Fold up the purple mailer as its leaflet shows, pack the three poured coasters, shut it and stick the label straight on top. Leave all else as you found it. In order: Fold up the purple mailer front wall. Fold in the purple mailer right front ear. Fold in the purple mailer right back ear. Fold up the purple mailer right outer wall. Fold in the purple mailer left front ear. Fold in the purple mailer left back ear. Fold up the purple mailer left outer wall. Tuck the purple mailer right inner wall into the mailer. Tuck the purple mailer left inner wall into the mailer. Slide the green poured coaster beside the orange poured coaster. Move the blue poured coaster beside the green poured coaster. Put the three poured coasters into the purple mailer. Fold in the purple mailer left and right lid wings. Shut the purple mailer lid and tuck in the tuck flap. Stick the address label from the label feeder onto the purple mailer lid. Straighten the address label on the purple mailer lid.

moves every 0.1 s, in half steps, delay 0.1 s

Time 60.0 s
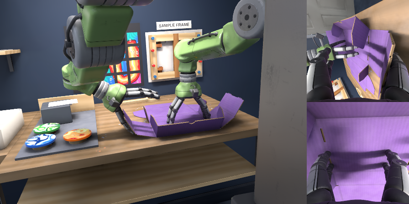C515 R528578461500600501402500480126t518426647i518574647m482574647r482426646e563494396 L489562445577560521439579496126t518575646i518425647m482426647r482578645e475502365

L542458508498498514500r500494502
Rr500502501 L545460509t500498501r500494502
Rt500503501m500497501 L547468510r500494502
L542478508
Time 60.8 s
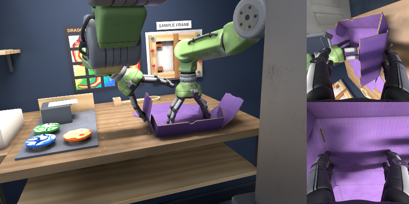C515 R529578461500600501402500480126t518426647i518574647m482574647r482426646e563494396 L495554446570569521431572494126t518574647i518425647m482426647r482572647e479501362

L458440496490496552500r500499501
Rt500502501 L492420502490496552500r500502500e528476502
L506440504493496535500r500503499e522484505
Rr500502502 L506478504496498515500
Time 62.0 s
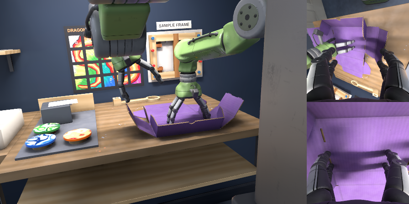C515 R528578461500600501402500480126t518426647i518574647m482573646r482426646e563493396 L487541446539590517410542487098t518556651i518442651m482443651r482556651e483497362

Lt500492500i500509500m500511500r500490500
Ri500493503 Lt500492499i500508499m500509499r500493499
Rt500502501i500493503m500498502 Lt500491499i500507499m500508499r500493499
Lt500489497i500507498m500507498r500493498
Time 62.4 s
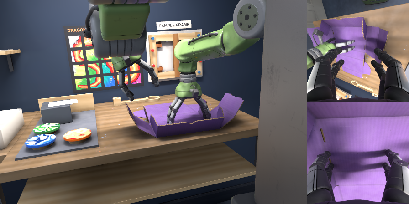C515 R529578461500600501402500480126t518426646i518574646m482574646r482426646e563493396 L487541446539590517410542487074t518545651i518455651m482457651r482543651e483497362

Lt500489496i500507498m500507498r500494498
Ri500493503 Li500507498m500507498r500494498
Li500507498m500507498r500494498
L503502505i500507498m500506498r500494498
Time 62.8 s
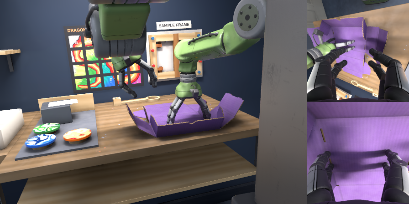C515 R529578461500600501402500480126t518426646i518574646m482574647r482426646e563494395 L487541445539590517410542487054t518533647i518463649m482465649r482535649e483497362

L504510527497492508500i500505498m500504498r500495498
Rt500503502 L507518550495482518500
L509520560494478523500
L509520563494476523500
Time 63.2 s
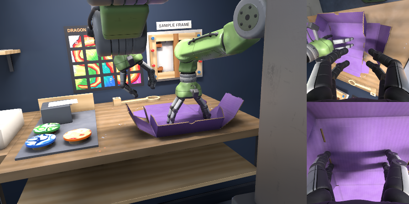C515 R529578461500600501402500481126t518426647i518574647m482574647r482426646e563494396 L488544452531594518409534478047t518533646i518469647m482471647r482530647e485496368

Rm500498500 L509522563494478523500
L507526559495482522500
Rr500503502 L504538549496490520500
L503548538499500516500
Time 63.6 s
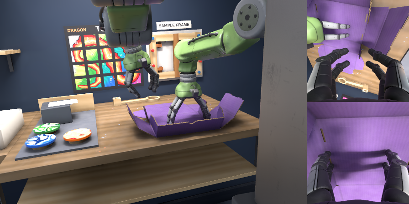C515 R529578461500600501402500480126t518426647i518574647m482574646r482426646e563493396 L488549465513598516408518464047t518533646i518469647m482471647r482530647e488491380

L500558527502512513500
Rt500502501m500499501 L496562515504520507500
L495566509503524505500
Rt500502500 L496562506503524505500
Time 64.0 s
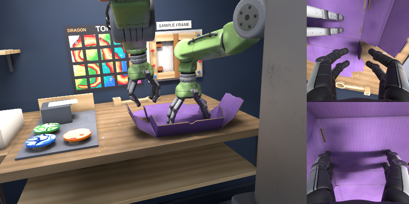C515 R529578461500600501402500480126t518426647i518574647m482574646r482426647e563494395 L488561470508599515404512473047t518533646i518469647m482471647r482530647e489492385

Rr500502501 L497538504504516503500
Rr500502500
hold
Ri500492503 L501500502
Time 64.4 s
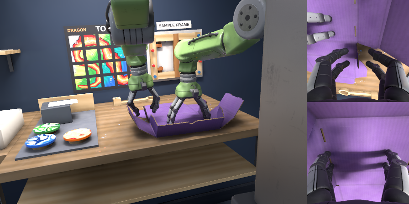C515 R529578461500600501402500480126t518426646i518574647m482574647r482426647e563494395 L487568470508598516402510483047t518533646i518469647m482471647r482530647e489492385

hold
hold
Lm500510500r500492500
Rm500498501 Lm500515497r500486498
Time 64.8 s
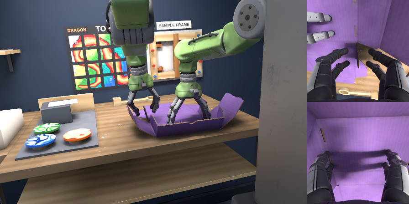C515 R529578461500600501402500480126t518426646i518574647m482574647r482426646e563494395 L487568470508598516402510482047t518533646i518469647m482472647r482529647e489492385

Rt501502501 Lm500518495r500482495
Lm500518494r500482494
Rt501503502 Lm500517492r500483493
Lm500516491r500483491
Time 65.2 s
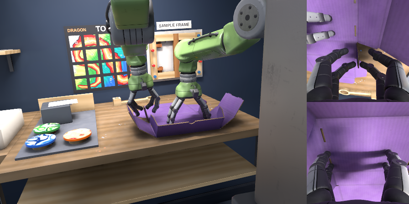C515 R529578461500600501402500480126t519426646i518574647m482574647r482426646e563494395 L487568470508598516402510482047t518533646i518469647m482492641r482509642e489492385

Lm500516491r500484491
Rm500498500 Lm500516491r500484491
Rt500503501 Lm500516490
Rr500502501 Lr500484491
Ri500492503 Lm500515491
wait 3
Rm500498501
L500498500
hold
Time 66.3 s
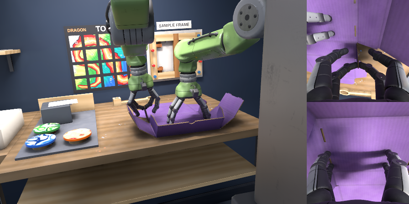C515 R529578461500600501402500480126t519426647i518574647m482574646r482426646e563493396 L487568470508599516402510482047t518532646i518469647m482494640r482507641e489492385

hold
Ri500491503r500503502
Rm500498502
L505490491496500502500
L509478473490500503500
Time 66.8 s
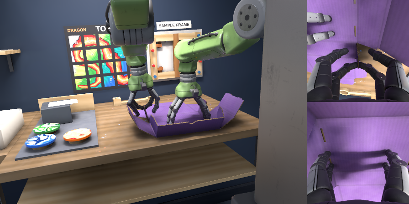C515 R529578461500600501402500480126t519426647i518574646m482574647r482426647e563494395 L487568470507599515402510482047t518532646i518469647m482494640r482507641e489492385

Rm500498501r500503501 L513476458488498504500
L516480452487498504500
L517488449486500503500
Rt500502501 L516498447484500503500
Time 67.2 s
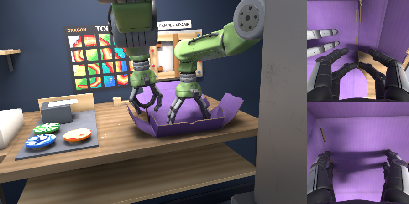C515 R529578461500600501402500480126t519426647i518574646m482574647r482426647e564494395 L490564460505600506402506481047t518532646i518469647m482494640r482508641e491494380

Rm500498500 L515508448484500503500
Rr500503500 L515518450484500503500
Ri500491503 L516528452484500503500
L515536457484500503500
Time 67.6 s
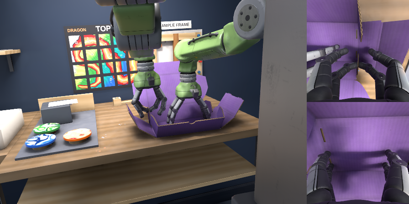C515 R529578461500600501402500480126t518426647i518574646m482574646r482426646e563494395 L493567450502600495402501480047t518532646i518469647m482494639r482508641e493496376

L511534468487500502500
hold
L503510492
hold
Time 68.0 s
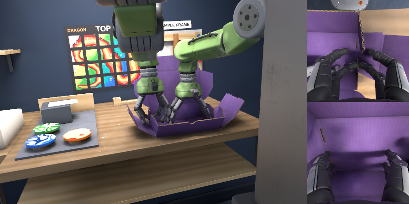C515 R529578461500600501402500480126t518426647i518574646m482574646r482426646e563493396 L494570446501600491402500480047t518532646i518469647m482494639r482508641e493496376

Rr500502502
Lt500484500i500511500
Lt500480499i500518495
Lt500480499i500518495
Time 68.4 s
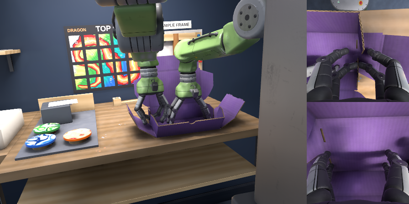C515 R528578461500600501402500480126t518426647i518574646m482574646r482426647e563494395 L494570446501600491402500480027t518521646i518477646m482494639r482508641e494496376

Lt500480496i500518493
Li500517492
Rm500498501 Li500516491
Lt500492497i500516491
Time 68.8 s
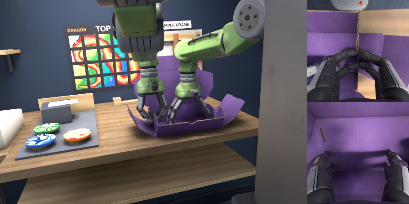C515 R528578461500600501402500480126t518426647i518574646m482574646r482426647e563494395 L494570446501600491402500480000t518506645i518491640m482494639r482508641e494496376

Ri500491504 Lt500487495i500516491
Lt500486494i500516491
Rr500503500
hold
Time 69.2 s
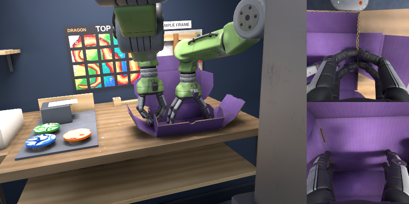C515 R529578461500600501402500480126t518426647i518574647m482574647r482426647e563494395 L494570446501600491402499480000t518505645i518492640m482494639r482508641e494496376

Ri500491503
hold
Rr500502501 L502514499504500500500
L502528504519500502500
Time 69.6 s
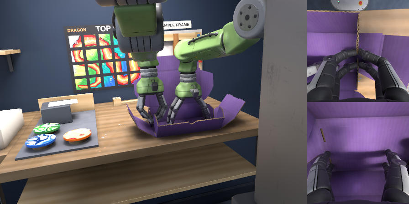C515 R529578461500600501402500480126t518426647i518574647m482574647r482426646e563493396 L494570446501600492402499480000t518505645i518492640m482494639r482507640e494497375

L502540504531500505500
Rt500502500 L500548504535500507500
L499550503532500506500
Rm500499501 L498548501527502505500
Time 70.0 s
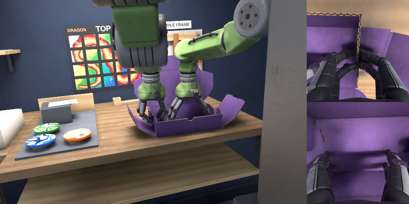C515 R529578461499600501402500481126t518425646i518574647m482574647r482426646e563493396 L494574448496599517402499480000t518505645i518492640m482495638r482507639e494505362

Rt501502501 L498540501520502504500
L499532498
Ri500491503m500498501r500502502
hold
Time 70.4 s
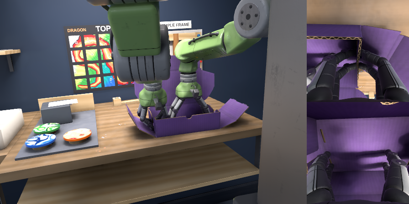C515 R529578461499600502402500481126t518425646i518574647m482574647r482426646e563494396 L494576449494596527402499481000t518505645i518492640m482494637r482507639e495508356

Rt501503502
R511518486t501507501i500492501m500494500r500506500
R510492484t501512501i500489500m500489500r500511500
R509464487496500502500t500512500i500488500m500488500r500511499e516514474
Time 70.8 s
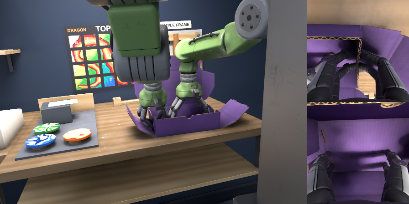C515 R530578459500600501402500480121t519431647i518568647m482569647r482431648e564495393 L495576449494596526402499481000t518505645i518491640m482494637r482507639e495508356

R504440494498500505500t500509499i500490499m500490499r500510499e516506479 L497526499
R504432494t500506499i500490499m500490499r500510499e512500483
R502430495499498503500t500505500i500489500m500489500r500511500 Le499504503
R507434496497498504500t500505500i500488500m500488500r500512500
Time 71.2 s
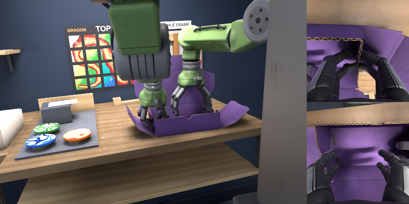C515 R530564457497600501402497480097t518442647i518555646m482555647r482445647e567496389 L495576449494596527402499481000t518505645i518492640m482494637r482507639e495508356

R515436499497500508500t500506500i500487498m500488499r500512499
R530448501496500511500t500508500i500488494m500488495r500512495
R549464505495500516500t500508500i500487488m500488489r500512489
R563480509495500521500t500509499i500488486m500487485r500513485
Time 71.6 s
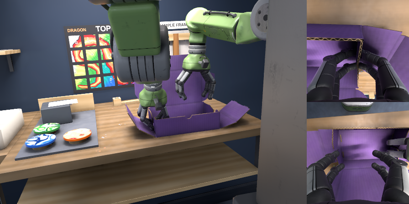C515 R536552457489599499403489480072t518450647i518539641m482540642r482460642e573495388 L495576449494596527402499481000t518505645i518491640m482494637r482507639e495508356

R569492513495500521500t500509496i500496494m500491489
R569498513495500521500t500509492i500497495m500496494r500503494
R569500513495500522500t500509489i500498498m500499498r500501498
R569500513495500522500t500513489i500496499m500497499r500503499
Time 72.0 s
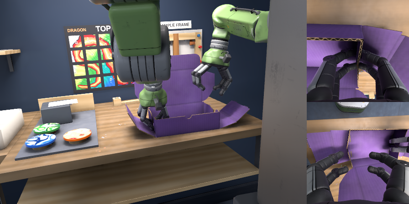C515 R551551460473596495406473481053t518462639i518532632m482531631r482469631e582496388 L495576449494596526402499481000t518505645i518492640m482494637r482507639e495508356

R570498515495500521500t500518494i500483493m500483493r500518493
R570498515495500521500t500499500i500500499m500499500r500501500
R569500513495500522500t500497497m500503501r500497501
R554502511497500517500t500495498m500509503r500491503
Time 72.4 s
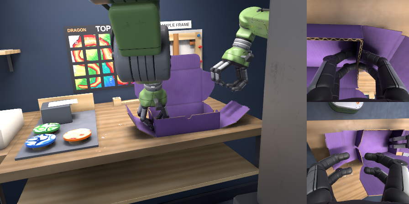C515 R565550462457590492412457482041t518469634i518526630m482526630r482474629e591494391 L495576449494596526402499481000t518505645i518492640m482494637r482507639e495508356

R528502506t500500497
hold
Rt500500499
R496500500500500500500
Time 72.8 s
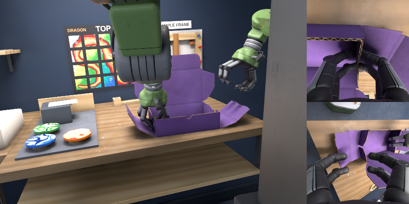C515 R569550463454589491413454482045t518469631i518530630m482530630r482470630e593494392 L495576449494596526402499481000t518505645i518492640m482494637r482507639e495508356

hold
hold
R538524508500500491500
R579546515501500484500
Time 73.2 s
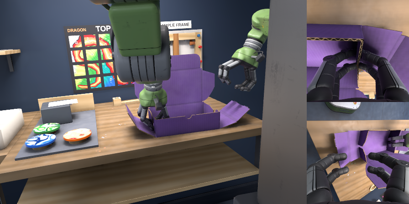C515 R572551463456590492412455482045t518469631i518530630m482530630r482470630e594494392 L495576449494596527402499481000t518505645i518492640m482494637r482507639e495508356

R596556518502502481500
R594558518504502480500
R571572514505500478500
R547584510506500477500
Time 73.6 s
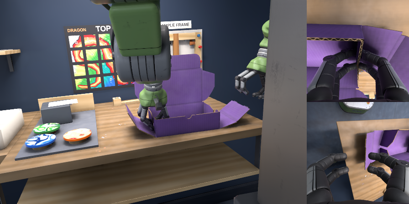C515 R591564467468595493407468482045t518469631i518530630m482530630r482470630e599496396 L495576449494596526402499481000t518505645i518492640m482494637r482507639e495508356

R521580505505500482500
R498562501504500489500
R469536495503500496500
R445514492500502504500
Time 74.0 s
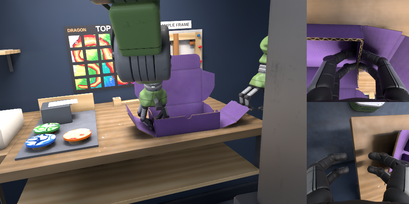C515 R592578467476597495405475481045t518469631i518530630m482530630r482470630e597499396 L495576449494596526402499481000t518505645i518492640m482494637r482507639e495508356

R433496491496502520500
R431490487494500532500
R443484493493500535500
R454484496494500534500
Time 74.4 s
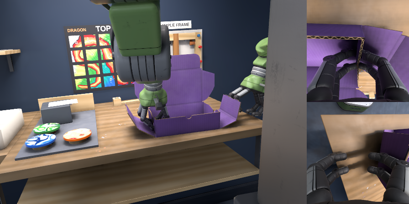C515 R578575464458590492411457483045t518469631i518530630m482530630r482470630e596498396 L495576449494596527402499481000t518505645i518492639m482494637r482507639e495508356

R459482498494500534500
R459480498494498534500
R452470497493500539500
R443462497493500546500
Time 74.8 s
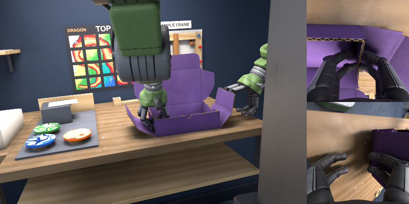C515 R569570463435575488426434485045t518469631i518530630m482530630r482470630e599495400 L495576449494596526402499481000t518505645i518492640m482494637r482507639e495508356

R437478500503498543500
R437502504514498533500
R444512503512500521500
R456508502503500505500
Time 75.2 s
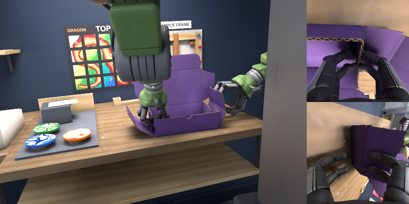C515 R556568463419558490445419480045t518469631i518530630m482530630r482470630e598495402 L495576449494596526402499481000t518505645i518492640m482494637r482507639e495508356

R462498499490500489500
R465492497484502477500
R466490499490502467500
R468492498502502463500
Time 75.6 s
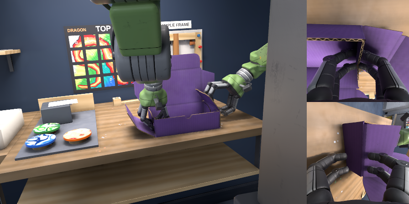C515 R550567463428568486434426486043t518469631i518529629m482529629r482470630e592496400 L495576449494596526402499481000t518505645i518492640m482494637r482507639e495508357

R468502498514502464500i500502502
R470514499523502464500i500503502m500502501
R477522498526502458500i500503503m500502501
R486522498525504452500i500503503m500501500
